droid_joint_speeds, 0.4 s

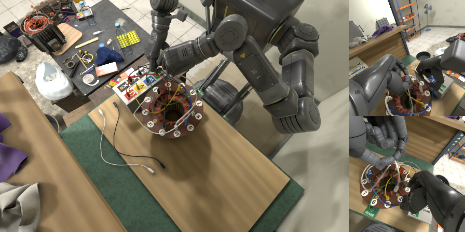R joints 111 42 -84 118 81 -74 88, 442 -49 272, -8 38 -92, 100 1 -9, 14, tips 17 26 107, 17 67 108, 7 43 74, -10 40 66, -22 39 60. L joints 99 32 -58 109 76 -79 62, 464 3 360, 2 -41 -91, -92 34 -18, 0, tips 18 -39 107, 19 -52 108, 7 -45 63, -10 -43 56, -22 -42 51. Torso joints 263. Base. Camera 687 294 832, -23 -29 -93, -74 67 -2

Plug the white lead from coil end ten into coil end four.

[0.01, -0.23, 0.00, -0.11, -0.04, -0.05, 0.13, 0.86, 0.002, 0.003, 0.000, 0.000, 0.000, 0.000, 0.000, 0.000, 0.000, 0.000, 0.000, 0.000, 0.000, 0.000, 0.000, 0.00, 0.00, 0.00, 0.00, 0.00, 0.00, 0.00, 1.00, 0.000, 0.000, 0.000, 0.000, 0.000, 0.000, 0.000, 0.000, 0.000, 0.000, 0.000, 0.000, 0.000, 0.000, 0.000, 0.000, 0.000, 0.000, 0.000]
